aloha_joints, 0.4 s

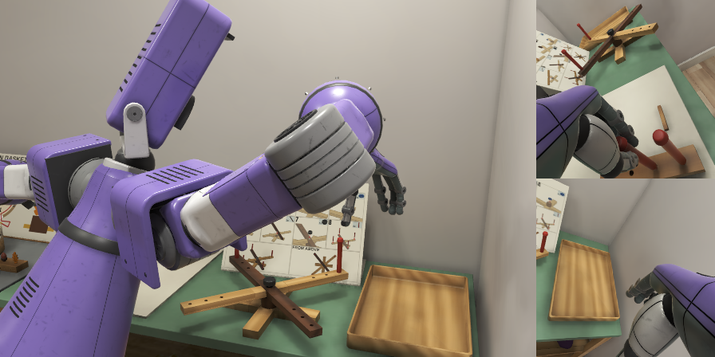R joints 30 119 18 130 99 -62 50, 404 -267 380, 0 0 -100, 100 0 0, 96, tips 15 -12 123, 21 106 124, 4 106 125, -13 107 122. L joints 120 131 -109 98 123 -71 -89, 165 532 113, 0 0 -100, -69 72 0, 4, tips 15 -34 124, 24 -54 126, 6 -53 125, -10 -40 61. Torso joints 443. Base. Camera -340 -862 699, 62 74 -26, 76 -65 0
[2.092, 2.282, -1.897, 1.713, 2.139, -1.242, -1.548, 0.04, 0.015, -0.034, 0.124, 0.024, -0.054, 0.126, 0.006, -0.053, 0.125, -0.010, -0.040, 0.061, 0.528, 2.070, 0.318, 2.275, 1.735, -1.089, 0.877, 1.00, 0.015, -0.012, 0.123, 0.021, 0.106, 0.124, 0.004, 0.106, 0.125, -0.013, 0.107, 0.122, 0.443, 0.000, 0.000, 0.000]

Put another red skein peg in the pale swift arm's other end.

[2.040, 2.315, -1.790, 1.992, 2.112, -1.251, -1.421, 0.00, 0.016, -0.045, 0.121, 0.022, -0.047, 0.123, 0.006, -0.049, 0.123, -0.010, -0.041, 0.058, 0.528, 2.073, 0.321, 2.272, 1.738, -1.089, 0.876, 1.00, 0.015, -0.012, 0.123, 0.021, 0.106, 0.124, 0.004, 0.106, 0.125, -0.013, 0.107, 0.122, 0.442, 0.000, 0.000, 0.000]
